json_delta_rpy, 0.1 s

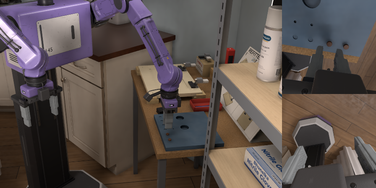R 340 -250 981, 0 0 -100, -1 -100 0, 94. L 558 172 853, 0 0 -100, 77 -64 0, 24. Base. Camera 1246 -756 1548, -60 67 -44, 74 67 1

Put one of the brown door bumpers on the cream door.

{"left": {"position": {"x": 0.1, "y": -0.3, "z": -9.0}}}
